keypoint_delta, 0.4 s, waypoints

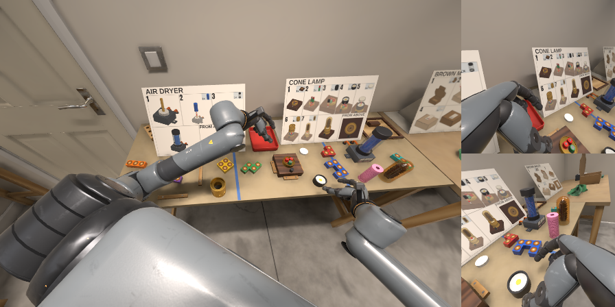R 394 534 262, -30 71 64, 94 10 33, 40, tips 17 8 124, 27 84 125, 6 44 75, -13 41 67. L 145 400 412, 66 74 -13, -19 0 -98, 31, tips 17 -13 123, 26 -79 125, 6 -44 75, -13 -40 67. Base. Head 28 52. Camera 587, 0 79 62, 100 0 0

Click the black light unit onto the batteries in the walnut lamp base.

R488518525504500501496499498t500500500i500500500m500500501r500500500 L443512496528489540499490550t500500500i500500500m500500500r500500500 B500500500
